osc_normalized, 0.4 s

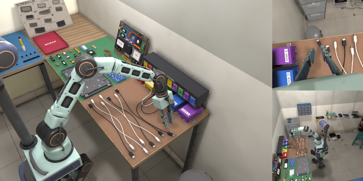R 577 -222 75, 5 -33 -94, -99 -15 0, 27. Base. Camera -32 -771 1082, 42 59 -69, 80 -59 -1

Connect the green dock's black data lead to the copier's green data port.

[-0.030, -0.075, -0.088, 0.005, 0.002, -0.132, 0.61, 0.000, 0.000, 0.000]
